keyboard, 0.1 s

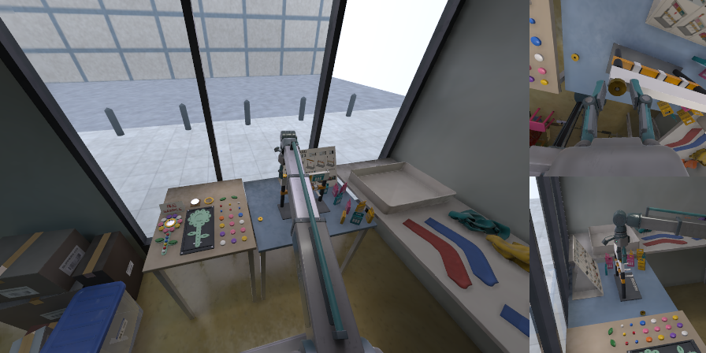R 113 595 820, 0 100 0, 85 0 53, 39. Base. Camera 823, 0 60 80, 100 0 0

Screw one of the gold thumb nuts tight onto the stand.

> q13
